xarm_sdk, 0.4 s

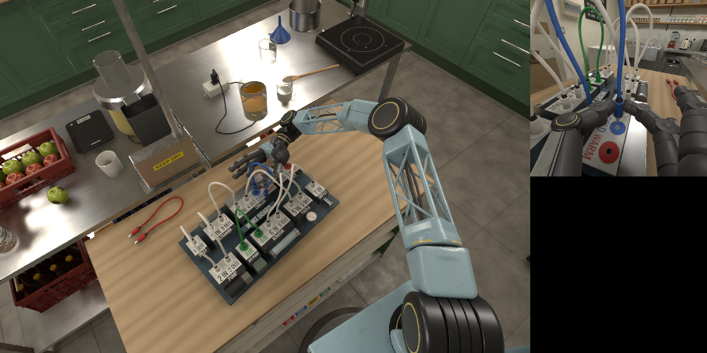R 721 87 110, -49 86 -16, 87 50 2, 9, tips 0 -16 175, 30 97 176, 0 16 177, -30 95 176. Base. Camera 121 306 1087, 51 -22 -83, -48 -87 -7
arm.set_servo_cartesian([720.8, 87.1, 109.8, 173.1, -80.7, 126.6])
arm.set_gripper_position(48)
arm.move_thumb(0.0, -16.2, 174.6)
arm.move_index(30.3, 96.6, 175.9)
arm.move_middle(0.0, 15.6, 177.1)
arm.move_ring(-30.3, 95.4, 176.2)
base.move(0.0, 0.0, 0.0)

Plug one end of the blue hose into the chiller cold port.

arm.set_servo_cartesian([721.9, 87.1, 93.9, 173.0, -80.6, 126.2])
arm.set_gripper_position(0)
arm.move_thumb(0.0, 13.7, 157.8)
arm.move_index(30.3, 96.1, 176.1)
arm.move_middle(0.0, -29.5, 148.0)
arm.move_ring(-30.3, 95.1, 176.4)
